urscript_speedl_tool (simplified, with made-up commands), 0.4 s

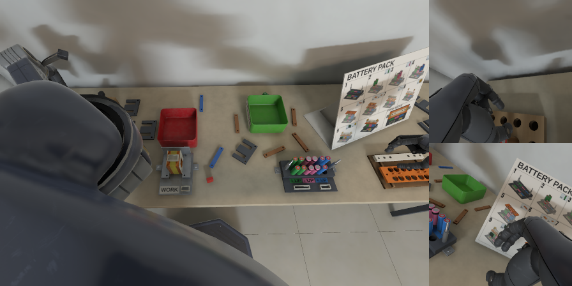R 574 534 250, -32 94 11, -36 -23 90, 40, tips 15 19 125, 24 74 126, 6 74 125, -10 40 66, -21 39 60. L -600 551 560, 1 100 0, 57 -1 -82, 13, tips 14 -27 124, 15 -67 125, 6 -44 74, -10 -40 66, -21 -39 59. Base. Head 34 60. Camera 1527, 0 87 49, 100 0 0

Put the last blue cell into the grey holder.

right: speedl(in_tool([0.000, 0.000, 0.000, 0.00, 0.00, 0.00]), a=5)
right: rq_move(150)
right: set_thumb([0.000, 0.000, 0.000])
right: set_index([0.000, 0.000, 0.000])
right: set_middle([0.000, 0.000, 0.000])
right: set_ring([0.000, 0.000, 0.000])
right: set_little([0.000, 0.000, 0.000])
left: speedl(in_tool([-0.005, -0.002, 0.011, 0.00, 0.00, 0.00]), a=5)
left: rq_move(220)
left: set_thumb([0.000, 0.000, 0.000])
left: set_index([0.000, 0.000, 0.000])
left: set_middle([0.000, 0.000, 0.000])
left: set_ring([0.000, 0.000, 0.000])
left: set_little([0.000, 0.000, 0.000])
set_base([0.000, 0.000, 0.000])
set_head([0.00, 0.00])
